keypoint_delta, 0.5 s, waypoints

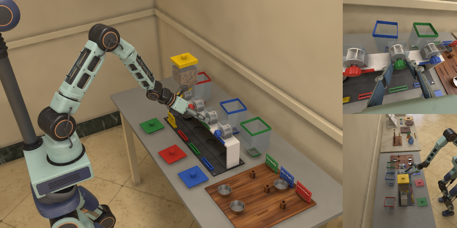R 67 1021 1434, 73 67 12, 42 -31 -86, 48. Base. Camera 1945, -4 57 82, 100 8 0

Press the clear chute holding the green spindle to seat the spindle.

R484482497498502505502500497 B500500500
